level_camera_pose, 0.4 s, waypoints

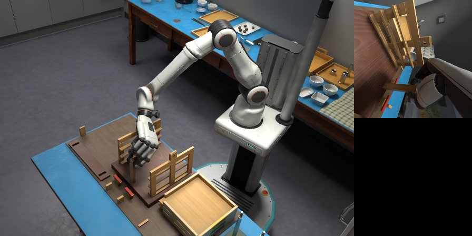R -106 1093 983, -52 72 -45, 61 -6 -79, 12, tips 18 44 176, 22 91 177, 9 64 89, -15 61 80, -32 58 74. Base. Camera 1255, 5 65 76, 100 -7 0
R473773496448572455561494421012t500500500i500500500m500500500r500500500l500500500 B500500500

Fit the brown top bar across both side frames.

R473768496448572455561494421017t503495501i499502501m499498513r500499507l501500506
